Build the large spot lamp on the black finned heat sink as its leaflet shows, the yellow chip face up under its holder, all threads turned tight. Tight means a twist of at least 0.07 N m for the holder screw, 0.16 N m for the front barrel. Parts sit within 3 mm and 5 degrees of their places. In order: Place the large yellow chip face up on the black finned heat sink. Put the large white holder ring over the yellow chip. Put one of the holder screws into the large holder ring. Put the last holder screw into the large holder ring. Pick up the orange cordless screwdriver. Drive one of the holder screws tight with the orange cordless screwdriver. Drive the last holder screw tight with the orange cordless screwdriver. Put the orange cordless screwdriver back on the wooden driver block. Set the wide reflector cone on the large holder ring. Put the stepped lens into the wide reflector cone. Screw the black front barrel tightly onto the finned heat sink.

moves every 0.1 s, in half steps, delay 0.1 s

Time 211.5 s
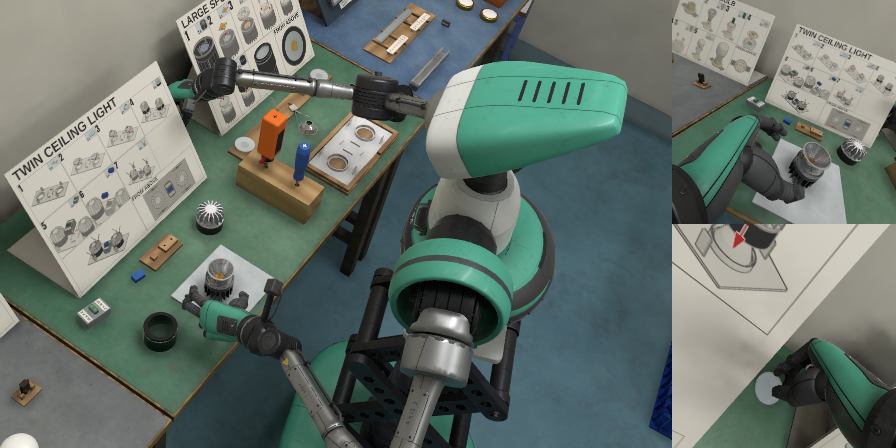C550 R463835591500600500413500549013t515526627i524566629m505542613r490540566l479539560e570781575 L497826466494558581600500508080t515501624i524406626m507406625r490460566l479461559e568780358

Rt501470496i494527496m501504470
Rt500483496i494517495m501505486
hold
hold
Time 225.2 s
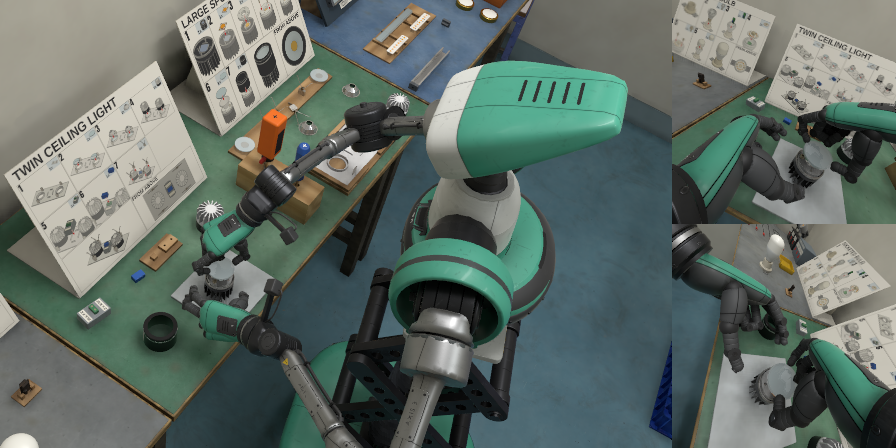C550 R497826483500600499413500451030t516516607i516579608m507544569r491541561l479540556e568792562 L497826466494558581600500508080t515501624i524406626m507406625r490460566l479461559e568780358

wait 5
Rt500501500i500499500
Rt500499501i500501501
Rt499498502i499502502
Rt499497503i499503504
Rt500494509i500504509m500500502r500500502l500500502
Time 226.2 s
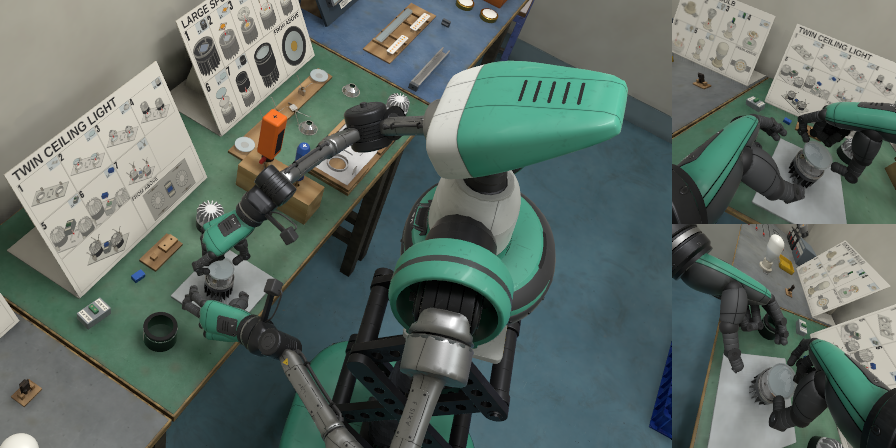C550 R497826483500600499413500451032t515515609i515580609m507544569r491541561l479540556e568792562 L497826466494558581600500508080t515501624i524406626m507406625r490460566l479461559e568780358

Rt500494509m500500504
Rt500495506i500504506m500500504
Rm500500503r500500502l500500502
hold
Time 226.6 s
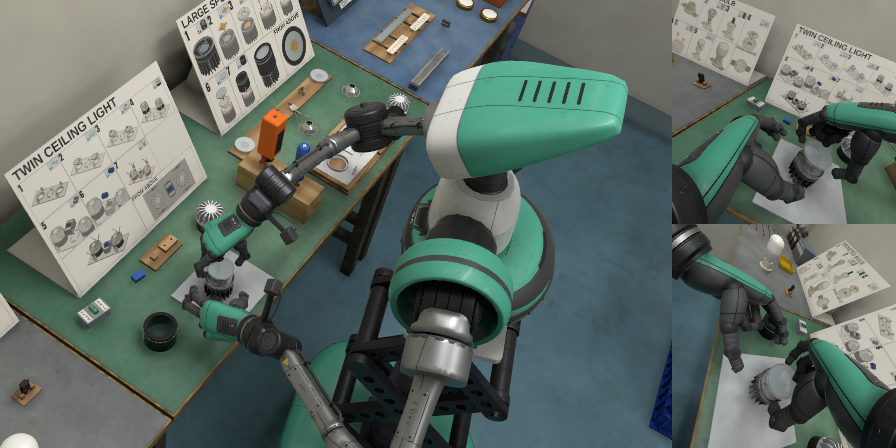C550 R497826483500600499413500451042t515508618i515586619m507543573r491541563l478540557e568792562 L497826466494558581600500508080t515501624i524406626m507406625r490460566l479461559e568780358

Rr499500502
Rl500499501
hold
R501496502
R501494502l501500500
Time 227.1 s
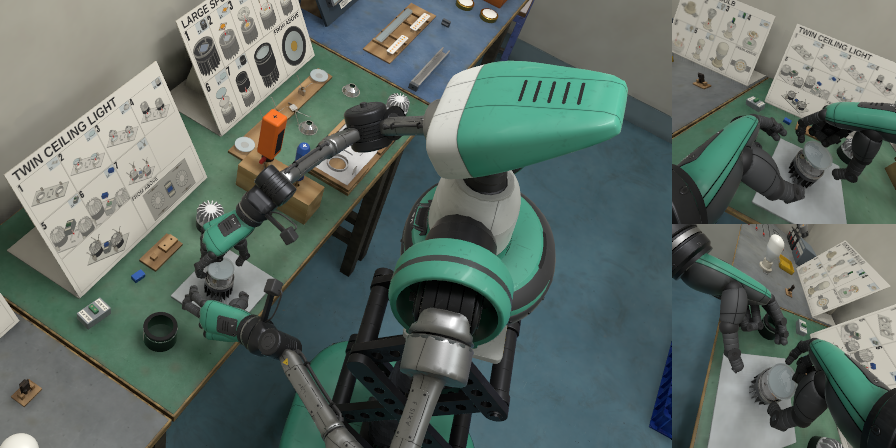C550 R497826483500600499413500451043t515507618i515587619m507543574r490541565l478539560e568792562 L497826466494558581600500508080t515501624i524406626m507406625r490460566l479461559e568780358

R500492500
R502490499
R502486499
R500482500
